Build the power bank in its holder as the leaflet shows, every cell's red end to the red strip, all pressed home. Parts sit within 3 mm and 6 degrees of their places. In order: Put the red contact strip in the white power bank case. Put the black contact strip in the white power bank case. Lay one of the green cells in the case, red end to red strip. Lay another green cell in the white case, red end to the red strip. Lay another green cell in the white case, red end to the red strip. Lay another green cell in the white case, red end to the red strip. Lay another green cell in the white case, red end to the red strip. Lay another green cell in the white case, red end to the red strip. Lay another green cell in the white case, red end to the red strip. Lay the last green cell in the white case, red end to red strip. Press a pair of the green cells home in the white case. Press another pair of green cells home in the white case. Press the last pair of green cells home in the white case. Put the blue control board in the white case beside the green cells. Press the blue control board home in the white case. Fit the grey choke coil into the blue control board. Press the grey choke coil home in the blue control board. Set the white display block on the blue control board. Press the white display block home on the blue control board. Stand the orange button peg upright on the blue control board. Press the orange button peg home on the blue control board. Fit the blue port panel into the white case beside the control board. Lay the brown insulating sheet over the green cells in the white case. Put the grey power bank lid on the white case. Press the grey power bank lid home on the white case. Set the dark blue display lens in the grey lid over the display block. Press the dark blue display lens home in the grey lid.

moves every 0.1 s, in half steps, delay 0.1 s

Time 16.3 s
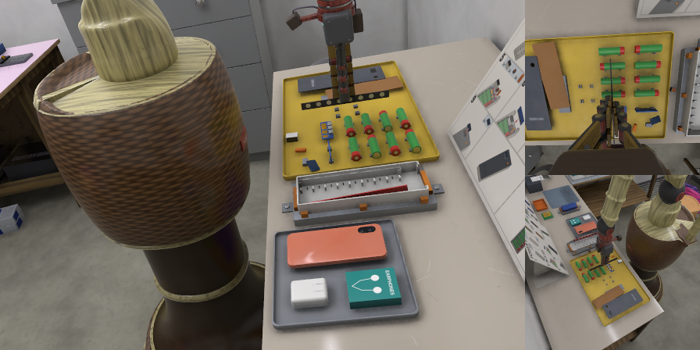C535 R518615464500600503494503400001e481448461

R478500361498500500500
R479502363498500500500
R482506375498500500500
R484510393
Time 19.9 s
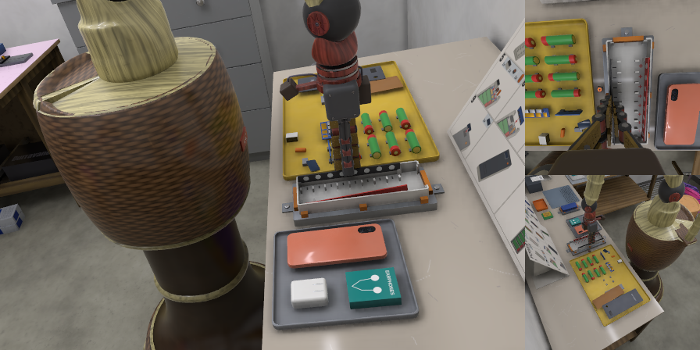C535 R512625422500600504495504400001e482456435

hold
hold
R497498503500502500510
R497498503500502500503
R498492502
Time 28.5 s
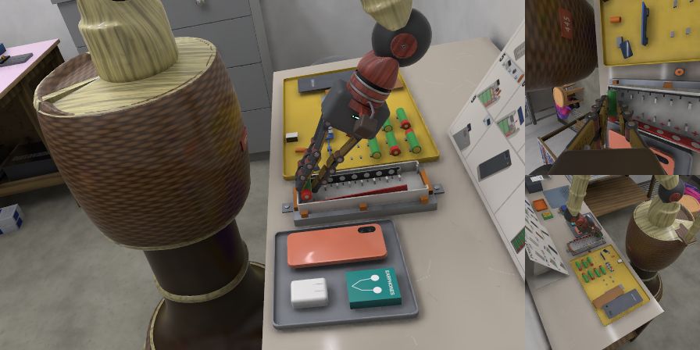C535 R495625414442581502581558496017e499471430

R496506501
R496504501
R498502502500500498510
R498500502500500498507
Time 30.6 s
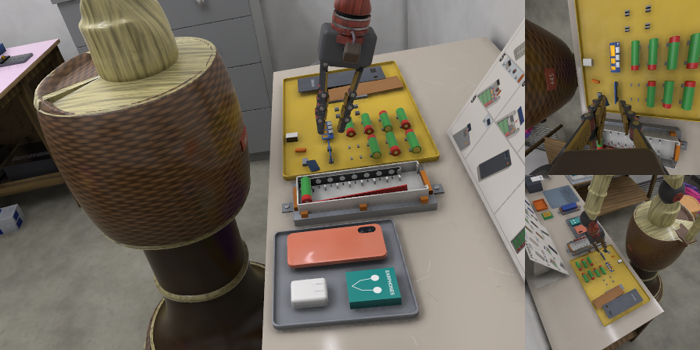C535 R513616454481598499598519495027e485451461

R538524596503500470500
R526536560504502483500e529526536
R510540526e537534516
R501526506503500497500e526524504
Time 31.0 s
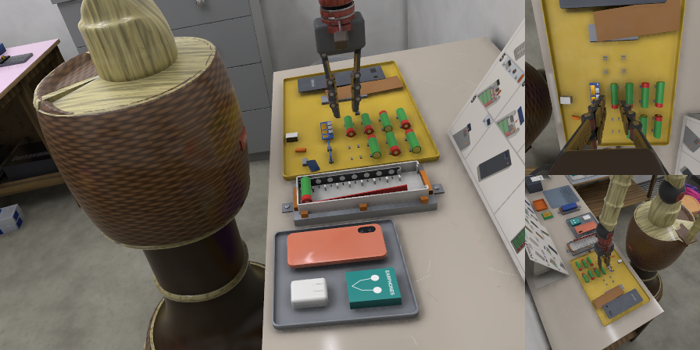C535 R520623471499600500600501494027e489455470

Re511512502
R498496498
hold
R498502498
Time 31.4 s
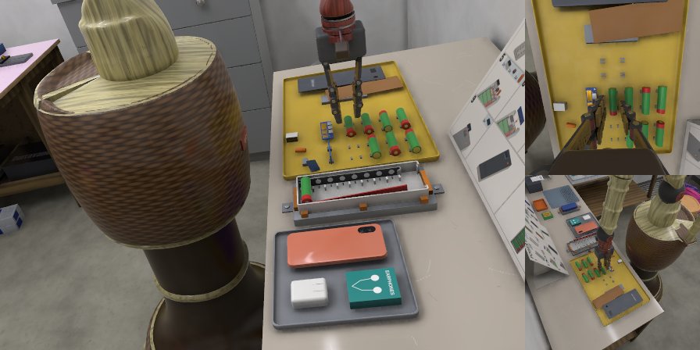C535 R520625471500600501600500495027e490455470

R502514498
R501524496498500500500
R499524496
R498518498
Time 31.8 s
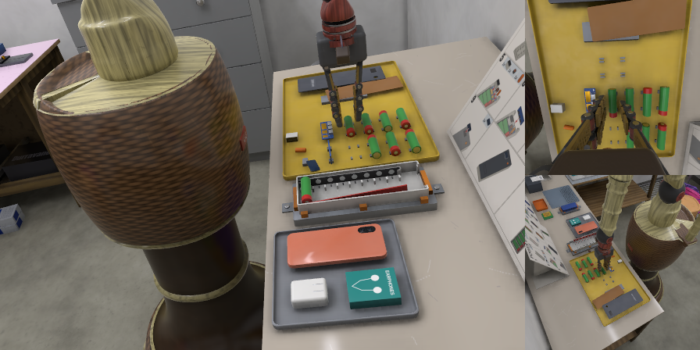C535 R520629471499600500600501495027e493459470

R496510499
R498504498
R500500498
hold
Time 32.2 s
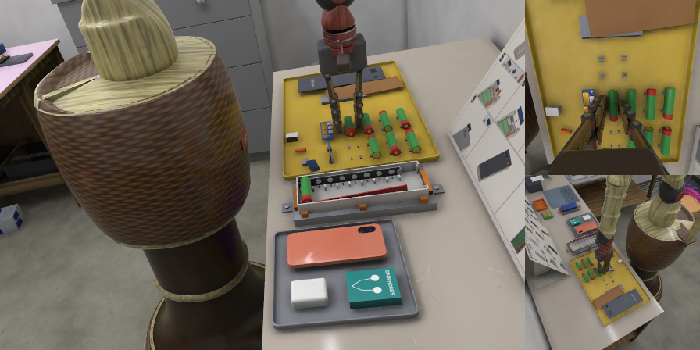C535 R520632471499600500600501495027e495461470

hold
R498496498500500498485
hold
hold
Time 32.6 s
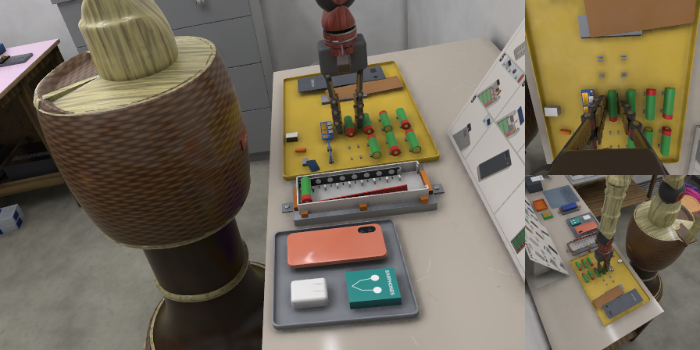C535 R520632471500600500600500495027e494461470

hold
hold
hold
hold
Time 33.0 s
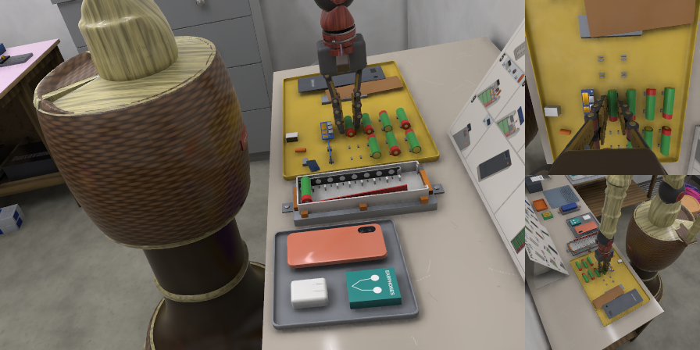C535 R520632471500600500600500495018e494461470

hold
R498498498500500500493
R498498498500500500504
hold
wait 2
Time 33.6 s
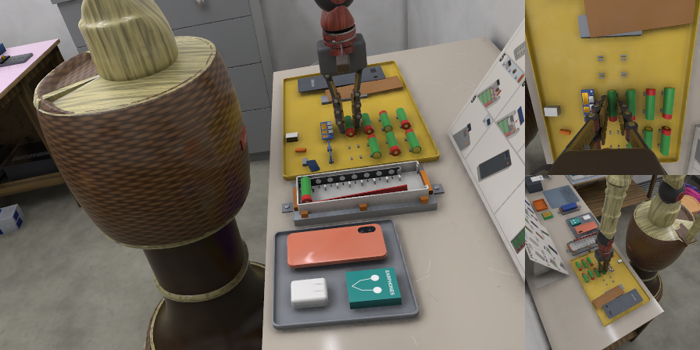C535 R520632471500600499600500495017e494461470

hold
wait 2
R498486498
R498472498
R500442498
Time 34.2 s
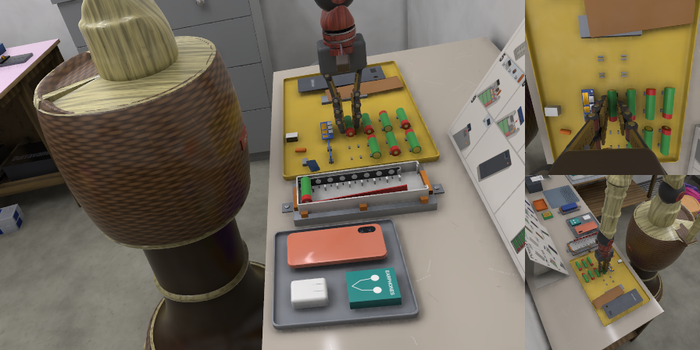C535 R520630471500600499600500495017e493459470

R493422487501500504500
R479430443501500514500
R464454395502500526500
R457478366503500538500
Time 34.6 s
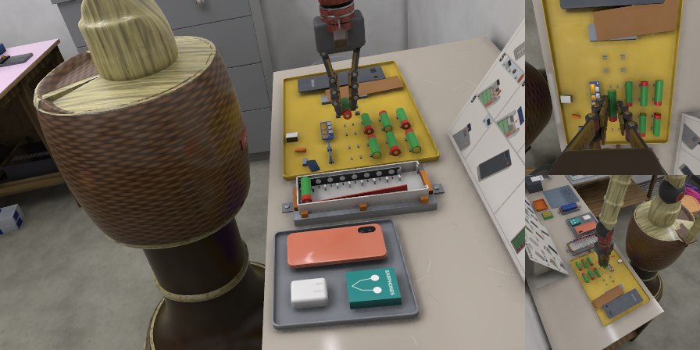C535 R517617463494600500600506495017e485449462

R453494359501500547500
R452500361499500549500
R451502366499500548500
R453506377499498539500
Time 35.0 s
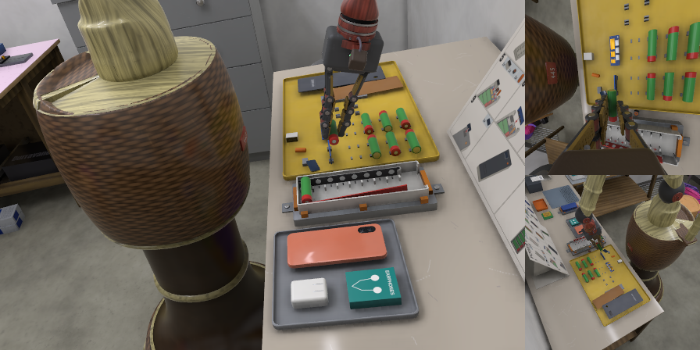C535 R508616434462593504592538495017e493458443

R459512394497498531500
R471522427496498519500
R484530457
R492520481
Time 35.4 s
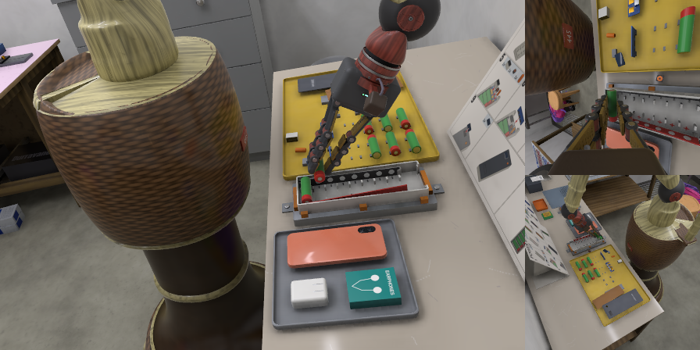C535 R501619415446584504584555496017e498467431

hold
R498498500
hold
hold
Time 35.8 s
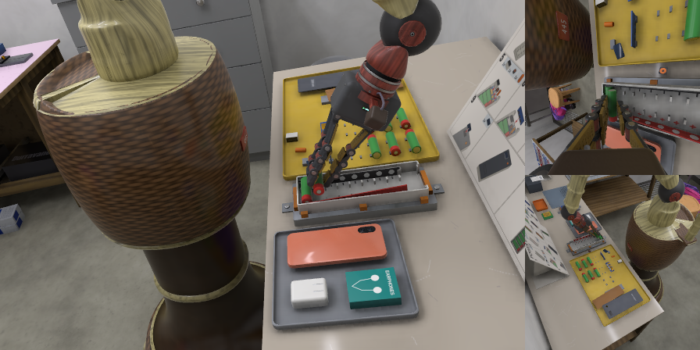C535 R500621414446584503584555496017e498468431

R500506502498500500500
R501514504
R497518505498500500500
R497514503
